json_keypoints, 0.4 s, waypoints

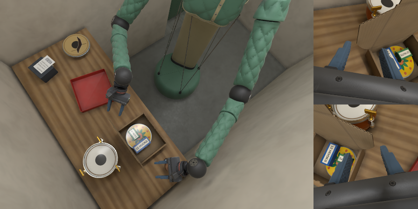R 832 -234 1049, 69 3 -72, 4 -100 0, 56. L 1013 98 1029, 39 -71 -59, -88 -48 0, 56. Base. Camera 986 -14 2002, -29 -3 -96, -40 91 9
{"right": {"points": [748.4, -237.9, 1135.2, 829.9, -196.4, 1048.7, 833.2, -272.2, 1048.7]}, "left": {"points": [965.8, 183.2, 1099.2, 979.2, 79.9, 1028.5, 1045.9, 116.6, 1028.6]}, "base": [0.0, 0.0, 0.000]}

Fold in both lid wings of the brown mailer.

{"right": {"points": [793.7, -232.5, 1087.4, 875.1, -191.0, 1000.9, 878.4, -266.8, 1000.9]}, "left": {"points": [989.4, 133.8, 1059.6, 1002.8, 30.4, 989.0, 1069.5, 67.1, 989.0]}, "base": [-0.1, 0.0, 0.000]}
